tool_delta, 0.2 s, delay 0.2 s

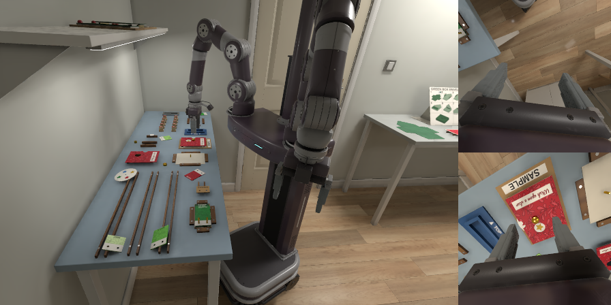R -157 499 1172, 1 100 -2, -13 -2 -99, 62. L 191 366 448, 0 100 0, 91 0 -42, 94. Base. Camera 586, 3 48 88, 100 -6 0

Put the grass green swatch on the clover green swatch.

R524377498502500471500 L500500500 B500500500
